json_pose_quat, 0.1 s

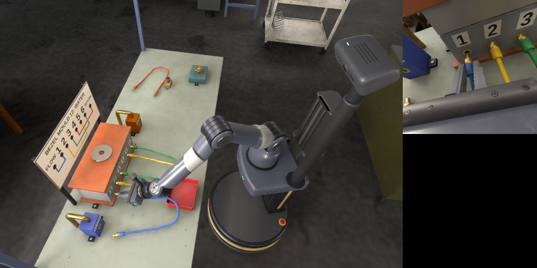R 756 115 901, 80 -25 -55, -30 -95 0, 15. Base. Camera 523 639 1975, -13 -60 -79, -99 16 4
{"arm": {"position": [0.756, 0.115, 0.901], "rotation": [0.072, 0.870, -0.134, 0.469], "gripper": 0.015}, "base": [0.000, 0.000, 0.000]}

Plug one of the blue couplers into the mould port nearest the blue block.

{"arm": {"position": [0.763, 0.112, 0.902], "rotation": [0.072, 0.870, -0.134, 0.470], "gripper": 0.000}}
